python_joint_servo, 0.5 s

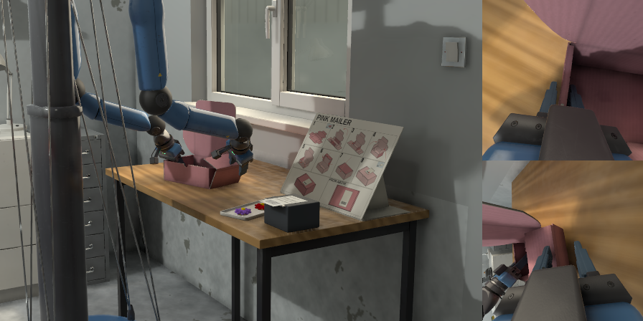R joints 15 -4 79 49 -60 -26, 488 -173 837, 50 55 -67, 3 -79 -62, 45. L joints -24 -6 77 -26 -43 39, 472 111 789, 58 7 -81, 3 -100 -6, 24. Torso joints 803. Base. Camera -1268 -1869 1312, 71 68 -18, 69 -72 0
right.servo_j([0.256, -0.064, 1.374, 0.861, -1.041, -0.453])
right.gripper.move(0.045)
left.servo_j([-0.421, -0.097, 1.347, -0.452, -0.751, 0.687])
left.gripper.move(0.024)
torso.move(0.803)
base.move(0.000, 0.000, 0.000)

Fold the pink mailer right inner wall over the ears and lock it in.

right.servo_j([-0.079, -0.135, 1.555, 0.385, -0.865, -0.018])
left.servo_j([-0.427, -0.085, 1.279, -0.549, -0.690, 0.790])
torso.move(0.801)
base.move(0.000, 0.000, 0.001)
